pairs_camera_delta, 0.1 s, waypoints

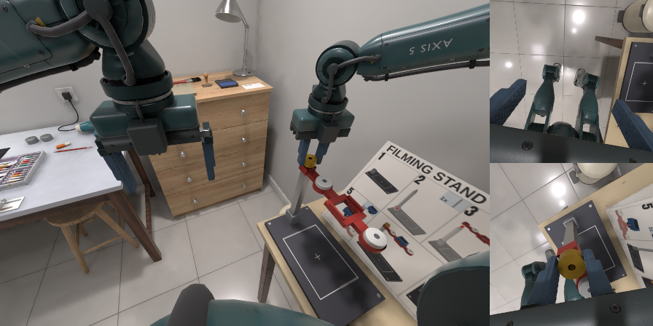R 155 -10 457, -1 75 66, 99 -8 10, 31. L -115 22 301, 0 77 64, 98 -14 17, 110. Base. Camera 1337, 0 -77 -64

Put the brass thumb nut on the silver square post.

R: position x=+0 y=+2 z=+1 rotation rx=+0.5 ry=+19.3 rz=+16.7 grip=-31 | L: position x=+0 y=+0 z=+0 | base forward=+0 left=+0 turn_left=+0.0
